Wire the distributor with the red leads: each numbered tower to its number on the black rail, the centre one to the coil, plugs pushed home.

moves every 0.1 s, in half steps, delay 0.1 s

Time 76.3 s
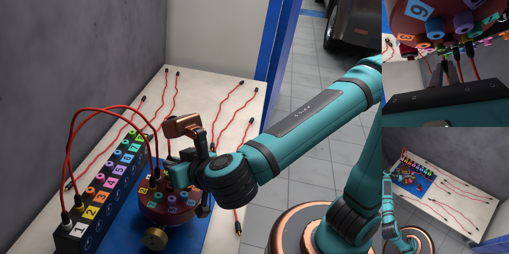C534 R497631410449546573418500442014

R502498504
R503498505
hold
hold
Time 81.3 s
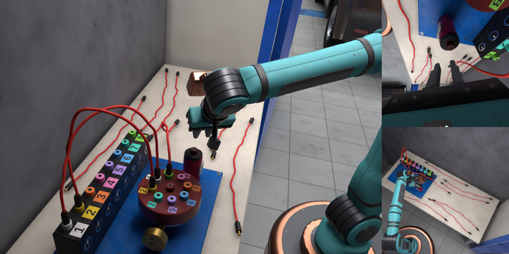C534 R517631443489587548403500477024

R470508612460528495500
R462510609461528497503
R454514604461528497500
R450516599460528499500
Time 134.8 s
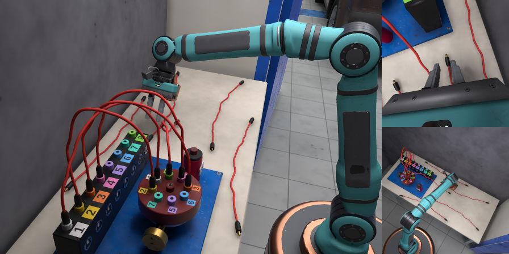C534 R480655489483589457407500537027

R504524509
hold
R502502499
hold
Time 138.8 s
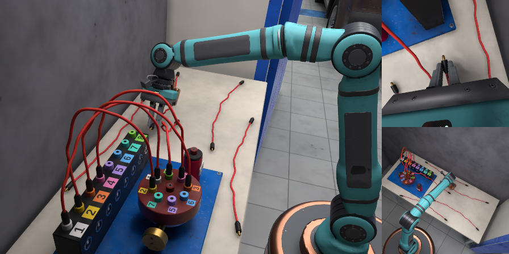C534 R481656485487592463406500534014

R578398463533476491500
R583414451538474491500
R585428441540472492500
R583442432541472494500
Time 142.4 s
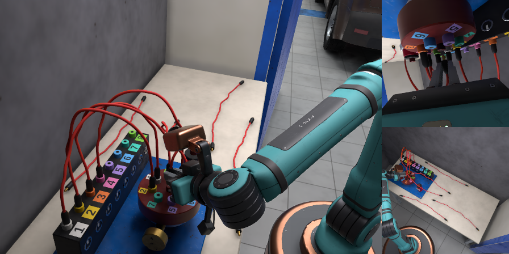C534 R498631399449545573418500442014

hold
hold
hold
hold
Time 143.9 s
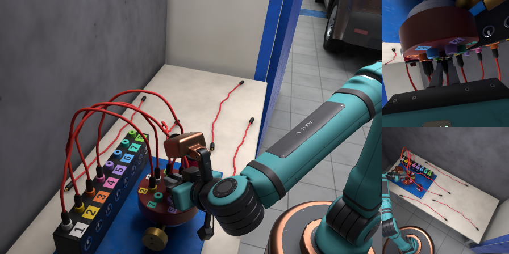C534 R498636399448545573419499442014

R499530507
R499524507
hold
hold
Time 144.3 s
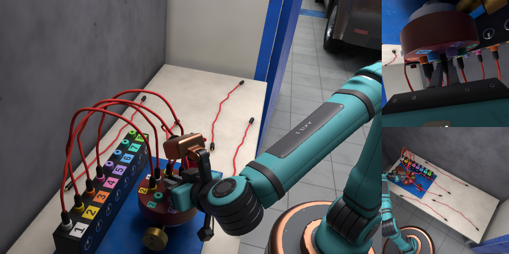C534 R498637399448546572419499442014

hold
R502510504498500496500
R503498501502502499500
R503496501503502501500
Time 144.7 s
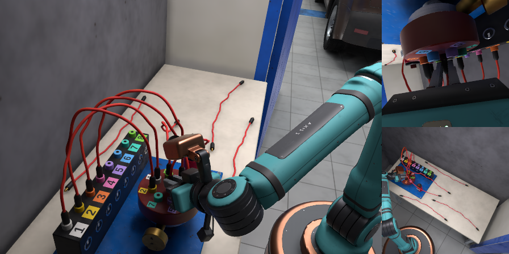C534 R498637399448546572419500442014

hold
hold
hold
hold
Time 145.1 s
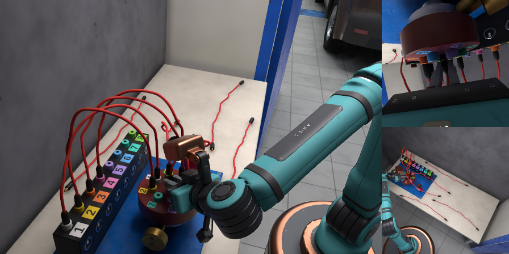C534 R498637399449545573418500443014

hold
hold
R504494503
hold
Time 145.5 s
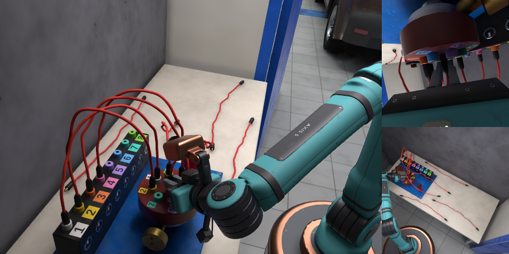C534 R498637399449545573418500443014

hold
hold
R503494501500500500510
R503494501500500500507
hold
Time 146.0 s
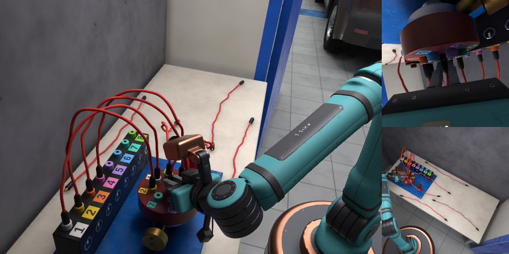C534 R498637399448545573418500442022

hold
R503498501
R504496500
R512492492
R524484480
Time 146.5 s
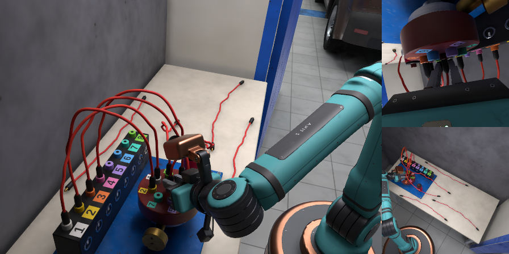C534 R498637399448545573418500442021

R541472474496500497500
R563460474494502496500
R579452493490504494500
R588450522487506491500
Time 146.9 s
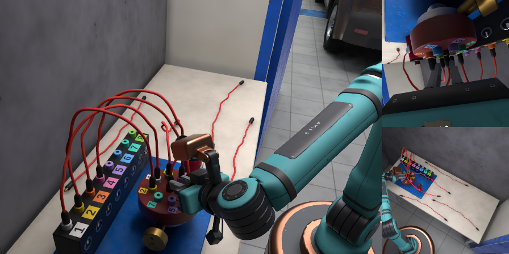C534 R504634395449546573418500443021

R588456558483506488500
R580466588481508489500
R568480609481508489503
R556492622481508489500
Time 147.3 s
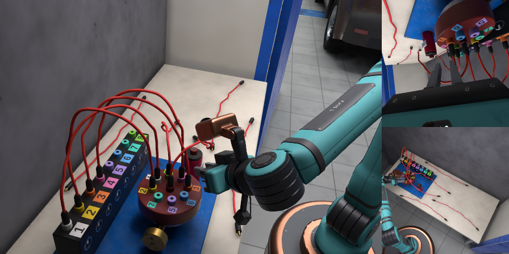C534 R518626402454555570416500445021

R546502629481508487500
R539510632481510489500
R531516634481510489500
R522524634481510489500
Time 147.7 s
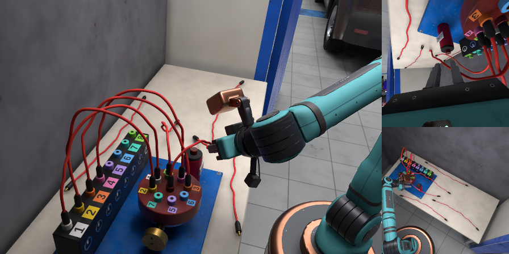C534 R526626423462566565414500449024

R515528633481508489503
R509532633482508491500
R501536631482510491500
R493542630482510491500
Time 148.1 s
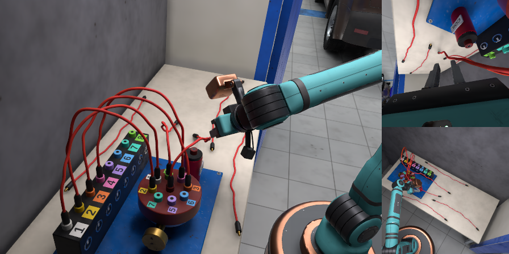C534 R529631445469575559411500454027

R484548628482510491500
R476554625483510493500
R469558617484510494500
R463564609486508494500
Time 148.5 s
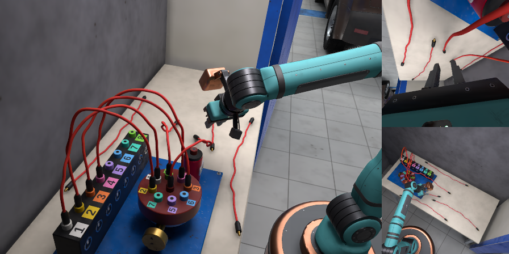C534 R526639467477582552409500459027

R462568596487508495500
R464570582491506495500
R471564560495504498500
R480554541497502499500
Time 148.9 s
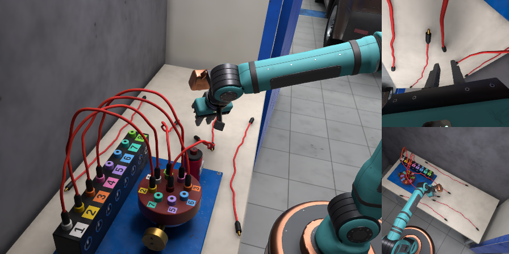C534 R520650484482587545407500463027

R489538523
R494522512
R498510505
hold
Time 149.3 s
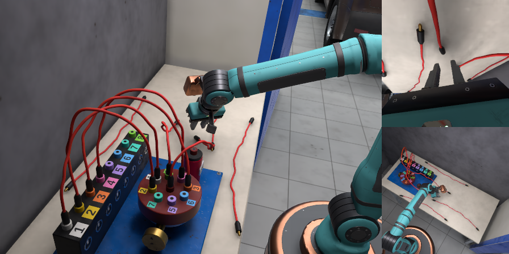C534 R517658489483588544407500464027

hold
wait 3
R501498497
hold
R501498497
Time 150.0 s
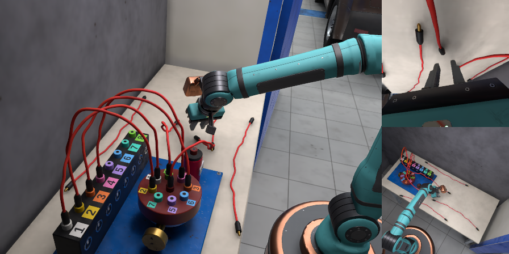C534 R517659489483588545407500464027

R501498497
hold
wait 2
R502502499
R503508501
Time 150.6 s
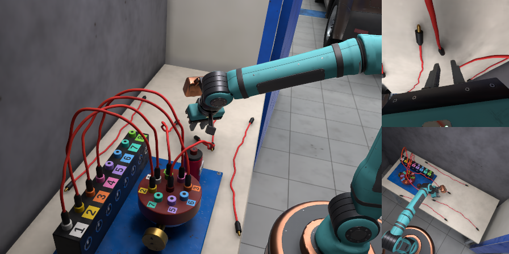C534 R517659489483588545407500464027

R504520500
R506532499500502500497
R506540499500502500497
R506542499
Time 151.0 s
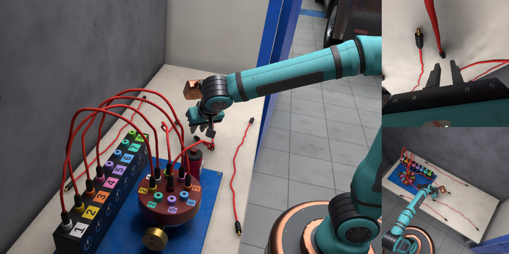C534 R517663489483588545407500465024

R504536500
R504528500
R502516499
hold
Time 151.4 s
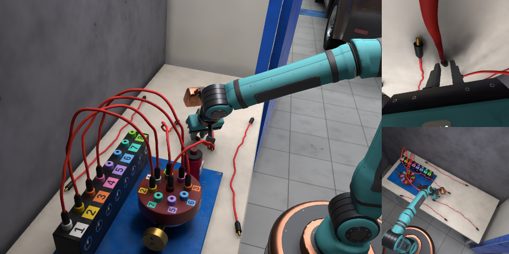C534 R518669489483588545406500465024

R502500499
R502498499501500502476
hold
hold
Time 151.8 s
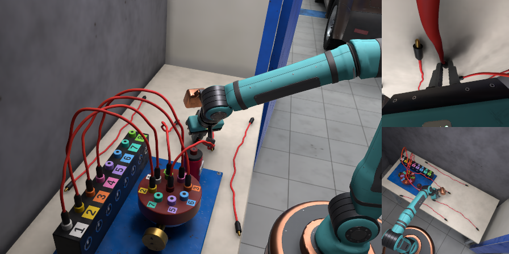C534 R518670489483588545406500465014

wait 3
R502496499
R501490497499500498500
R501480493494502496500
R499466485487506495500
R500454471479512492500
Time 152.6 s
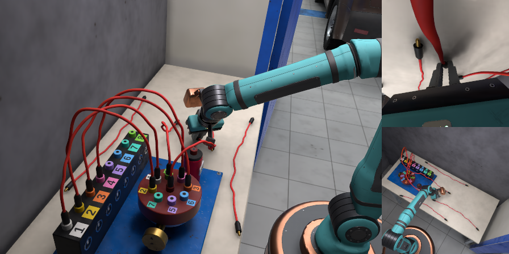C534 R518669489484588544406500465014

R500448458472516491500
R497446448464518490500
R496450440460520490500
R496452436457522489500
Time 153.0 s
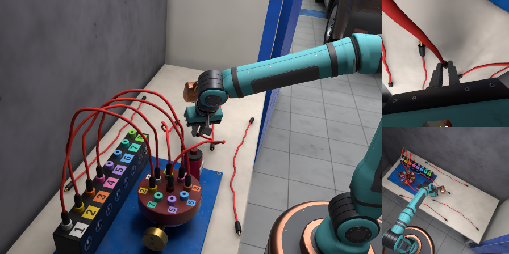C534 R518661483491594532404500473014

R497456433455522490500
R497456433456522492500
R497456433455522495500
R497456433455522495500
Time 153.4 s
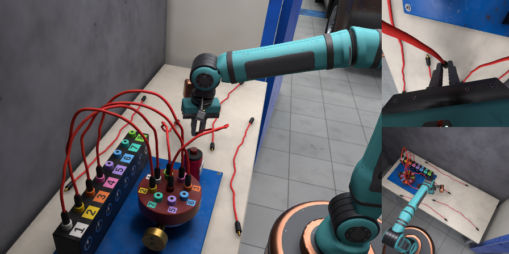C534 R517654472498600509401500485014

R497456433456522497500
R497456433454522497500
R497454435455522499500
R497452437454522502500
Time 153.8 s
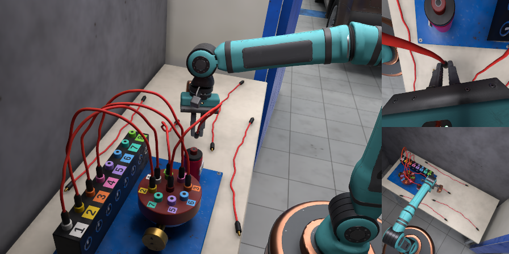C534 R516647461500599484400500498014

R497452439455522504500
R497452437455522504500
R497452437456522506500
R495456438459520506500
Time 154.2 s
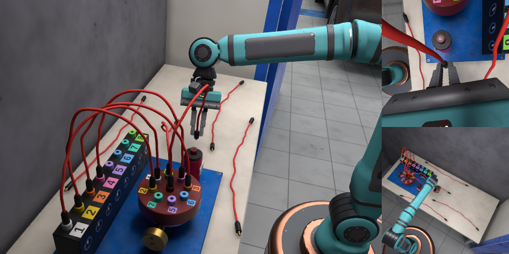C534 R515639450495591460401500511014

R494462441461520507500
R495472447468516507500
R495482453476512505500
R498492468484508503500
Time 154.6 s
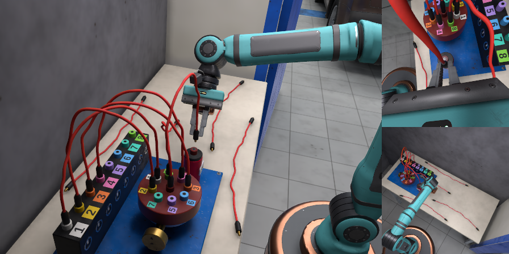C534 R514633440487580441402500522014

R498498481
hold
hold
hold
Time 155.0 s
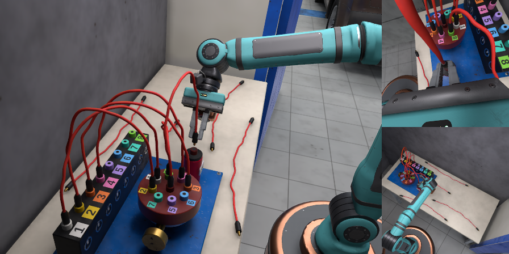C534 R513632436483575436403500526014

R502502499
R502506499
R502514499
R502520499
R502524499
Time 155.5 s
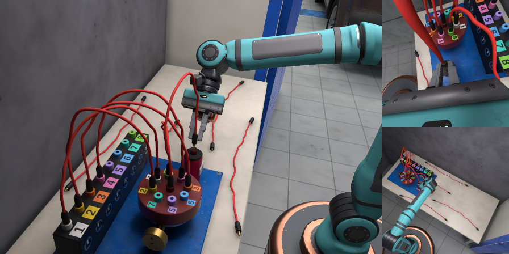C534 R513633436483575436403500526014

R502522499
R501522497503500501500
R500524496504500500500
R500526496506500499500
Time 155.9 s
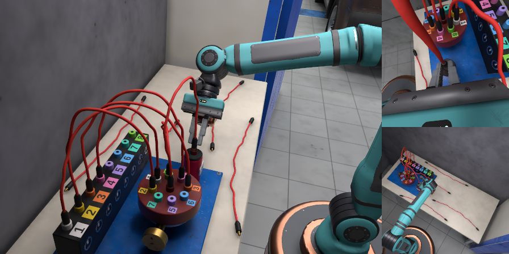C534 R513637436483575436403500525014

R499528494505500497500
R499528494505500497500
R499530494
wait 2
R501514497502500499500
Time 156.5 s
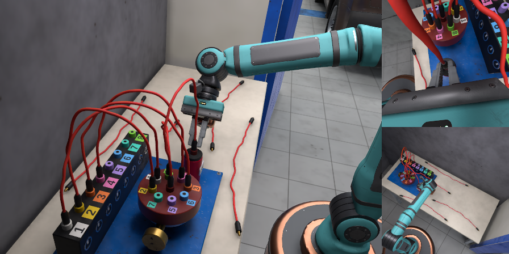C534 R513638436483576437403500525014

R502500499498500501500
R502496499
R502496499498500501500
hold
hold
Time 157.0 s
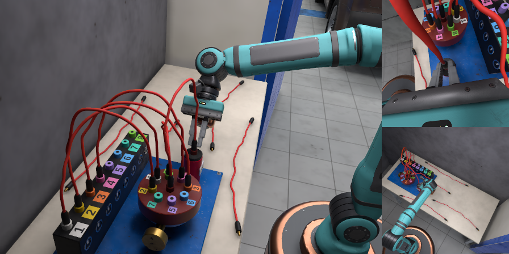C534 R513638436484575436403500525014

R502496499498500501510
R502496499498500501507
hold
hold
hold
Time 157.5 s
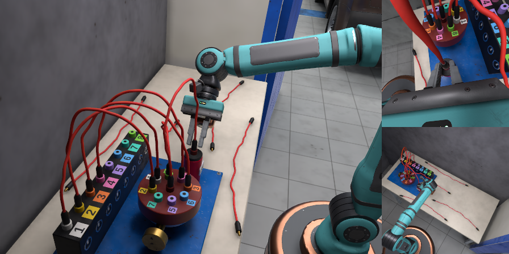C534 R513638436483575436403500525021

R504496503
R505492506
R510486517502500499500
R519480526502498499500
R537480531504496500500
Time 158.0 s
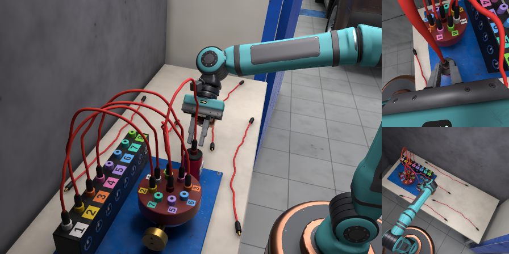C534 R514637437483575436403500525021

R556488524506494499500
R575508499510492497500
R585530473512490497503
R585548441514486498500
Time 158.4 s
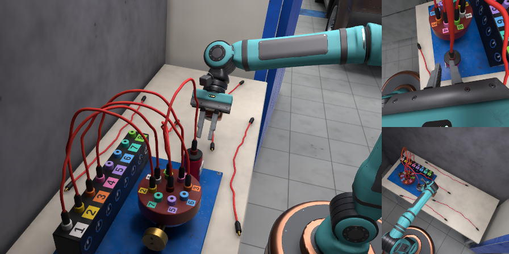C534 R521635441486577438403500523021

R582556421514484498500
R573556403514484498500
R565552396514482498503
R554548390517482498500
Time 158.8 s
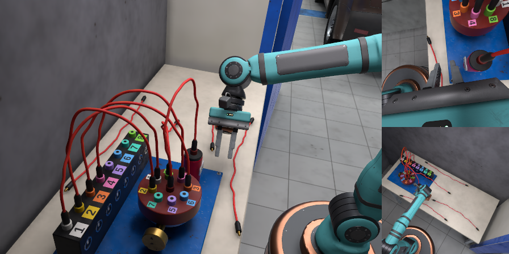C534 R535644429492582443401500515024

R543548391517480498500
R531548399515482499500
R519546411511484499500
R510542433507488501500
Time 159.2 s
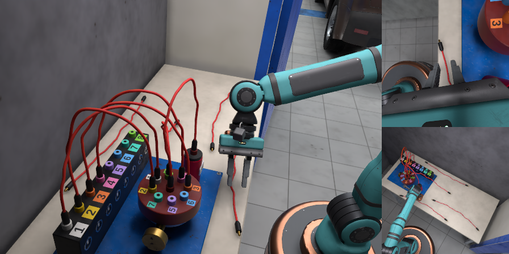C534 R543653411498587451400500504027

R503536454504492500500
R502526477
R500514491
R503506496
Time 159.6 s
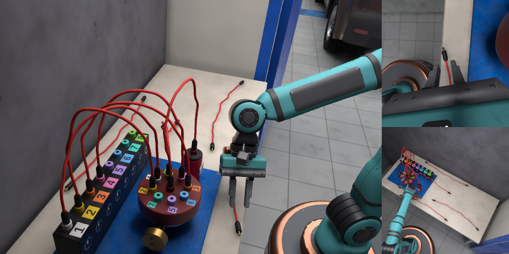C534 R544660402501589454400500498027

R502500499
hold
hold
R501500497
R501506493
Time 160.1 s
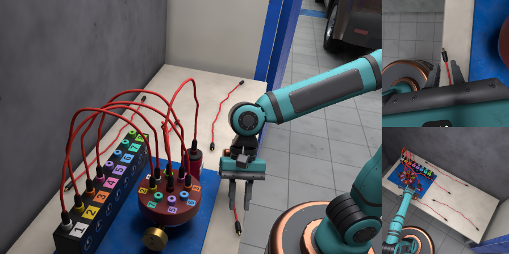C534 R544661401501589454400500498027

R503516483
R502528472501500502497
R502538468501500502497
R502540468
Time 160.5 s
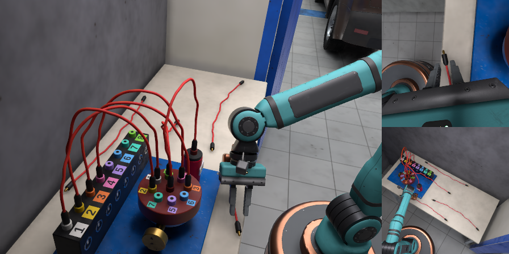C534 R544664398501589455400500498024

R502536477500500500500
R503530488
R502520495
hold
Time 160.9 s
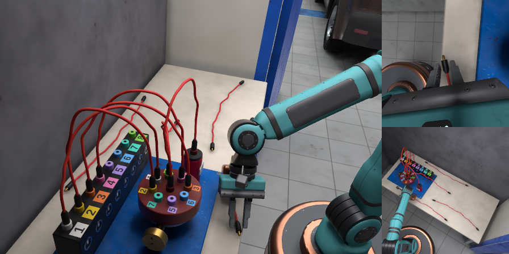C534 R544671394501589455400500498024

hold
hold
R503498501500500500476
hold
hold
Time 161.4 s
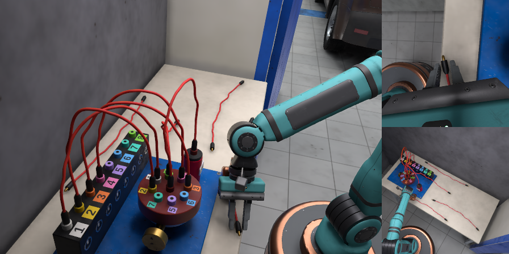C534 R544671394501589455400500498022

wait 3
R500496500
R502490499503500501500
R501478497509496500500
R504464494516494501500
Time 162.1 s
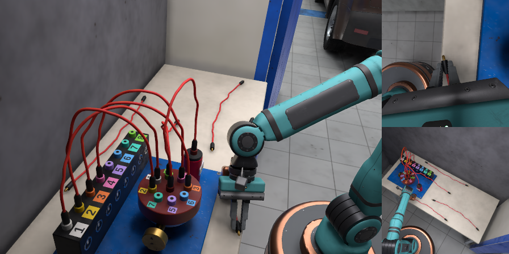C534 R544671394501589455400500498014

R501450488527490500500
R500442482534488501500
R498438477542486504500
R494442474545484505500
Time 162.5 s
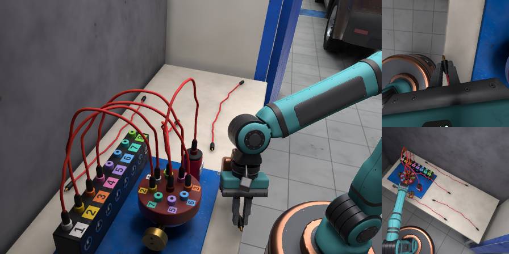C534 R544663392502595470400500492014

R491444473547484506500
R488448475546484507500
R482450477546484507500
R479452479546482509500
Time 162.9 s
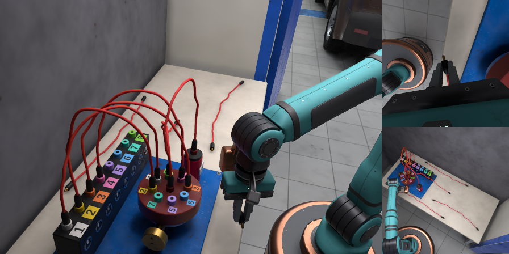C534 R542654388500600497401500483014

R475452481547482511500
R473454484545482511500
R469456486544484512500
R464456490544484514500
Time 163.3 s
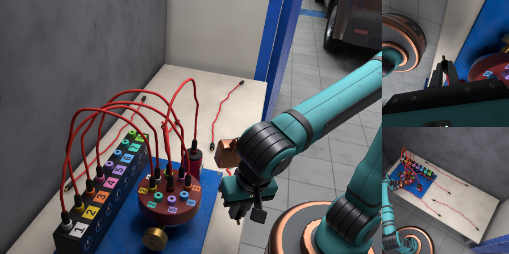C534 R537646385493597523404500473014

R461456492545482516500
R456458497545482516500
R452460501544482517500
R449462505543482519500
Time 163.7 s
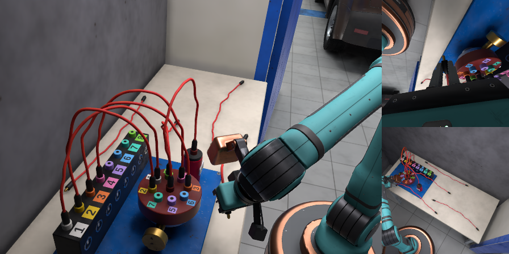C534 R530639383482587546407500463014

R444464507543482521500
R439466512543482521500
R432470515542482522500
R425476520540480523500
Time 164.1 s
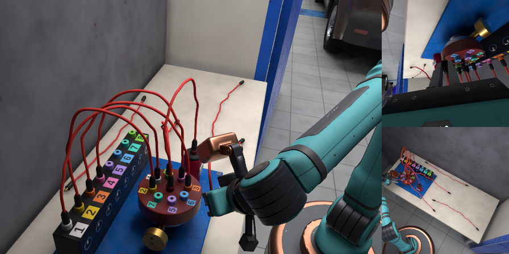C534 R520634384467570563411500454014

R420480523535480523500
R420488523532482520500
R427494519526488517500
R441498515517492512500
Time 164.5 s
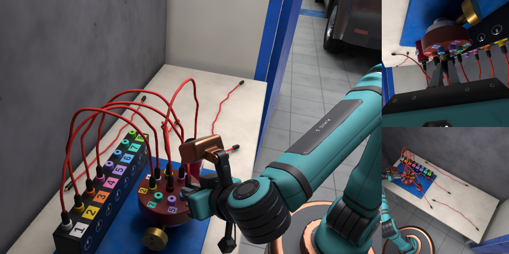C534 R507631387453552571417500445014

R460500510510494506500
R478498506
R491498504
R496498502501500502500
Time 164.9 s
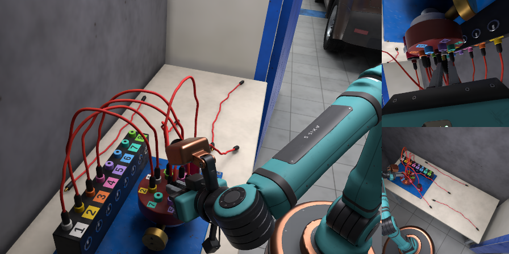C534 R500632389449546573418500442014

R501498502
hold
hold
hold
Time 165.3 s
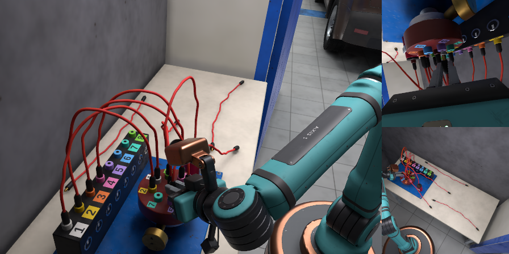C534 R500632389448545573418500442014

hold
R502496504
hold
hold
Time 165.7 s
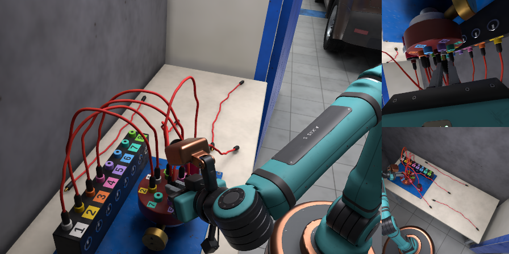C534 R500632389448545573418500442014

R504502503
R504506503
R503514501
R501520502
